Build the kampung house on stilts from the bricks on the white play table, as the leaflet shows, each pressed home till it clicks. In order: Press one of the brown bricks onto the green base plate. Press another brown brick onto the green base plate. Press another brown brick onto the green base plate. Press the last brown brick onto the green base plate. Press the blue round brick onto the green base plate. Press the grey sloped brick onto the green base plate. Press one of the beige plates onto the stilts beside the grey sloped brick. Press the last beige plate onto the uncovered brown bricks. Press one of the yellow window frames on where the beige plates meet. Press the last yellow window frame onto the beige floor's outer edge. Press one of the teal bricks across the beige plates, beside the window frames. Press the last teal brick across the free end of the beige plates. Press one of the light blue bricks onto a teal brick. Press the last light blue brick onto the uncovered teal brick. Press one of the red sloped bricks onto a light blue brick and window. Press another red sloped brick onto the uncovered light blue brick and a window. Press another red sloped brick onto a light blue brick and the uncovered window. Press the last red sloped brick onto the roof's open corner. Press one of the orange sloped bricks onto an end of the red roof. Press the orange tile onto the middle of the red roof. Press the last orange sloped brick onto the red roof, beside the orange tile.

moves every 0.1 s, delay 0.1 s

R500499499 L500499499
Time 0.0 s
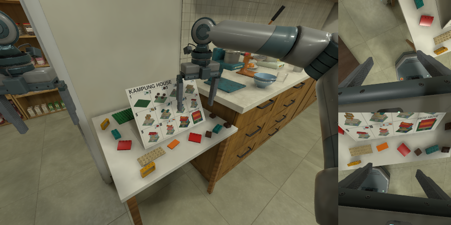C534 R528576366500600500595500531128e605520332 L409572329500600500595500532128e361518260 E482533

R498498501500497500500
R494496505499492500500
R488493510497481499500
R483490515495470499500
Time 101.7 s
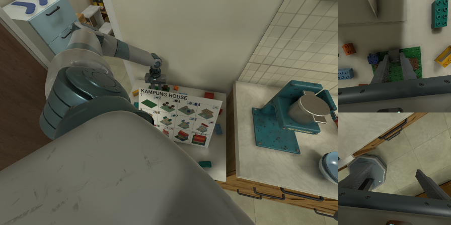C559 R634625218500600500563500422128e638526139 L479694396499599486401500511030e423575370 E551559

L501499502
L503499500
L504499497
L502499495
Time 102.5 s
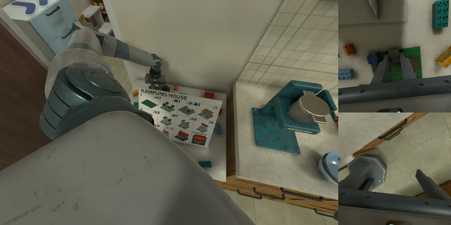C559 R634625218500600500563500422128e638526139 L480695396499599486401501511030e423575370 E551559

L498509501501500501500
hold
hold
L498503501
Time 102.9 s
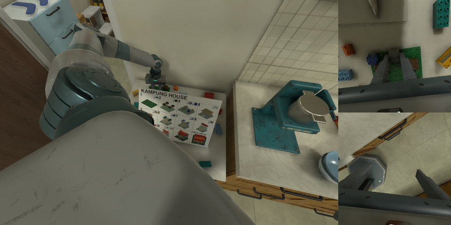C559 R634625219500600500563500422128e638526140 L480695397499599486401500511030e424576371 E551559

L498500501
L498499501
hold
hold
hold
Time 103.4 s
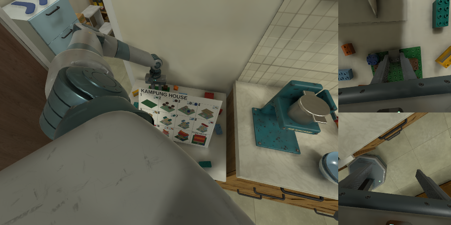C559 R634625218500600500563500422128e638526139 L480695396498599486401500511030e424576370 E551559

hold
hold
L500499499500500500510
L500499499500500500508
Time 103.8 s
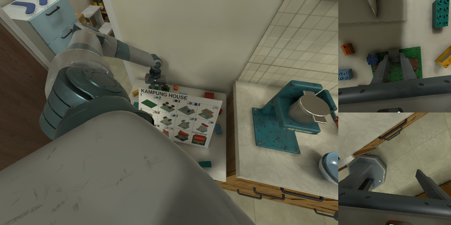C559 R634625218500600500563500422128e638526139 L480695396498599486401500511030e424576370 E551559

hold
hold
L499498499
L499491499
